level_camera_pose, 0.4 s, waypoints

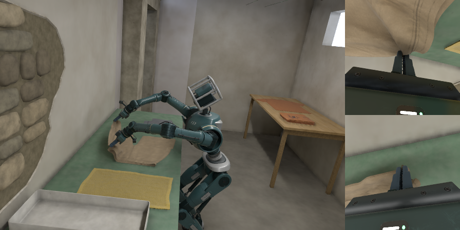R -396 724 1943, -71 71 4, 3 -3 100, 4. L -340 769 1570, -70 72 3, -1 3 -100, 4. Base. Camera 866, 3 31 95, 100 -10 0
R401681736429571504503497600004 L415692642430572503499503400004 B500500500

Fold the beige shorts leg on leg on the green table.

R410674735429571503506502600000 L420688642430572502500502400000
